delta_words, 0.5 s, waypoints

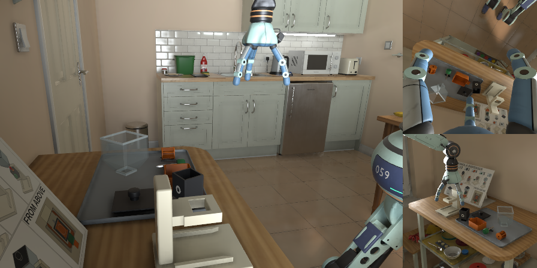R 158 75 819, -1 100 0, 16 0 -99, 142, tips 0 -82 147, 71 41 147, -71 41 147. Base. Camera 361, 0 28 96, 100 -1 0

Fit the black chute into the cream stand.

R left 4 down 2 away 1 B601450521
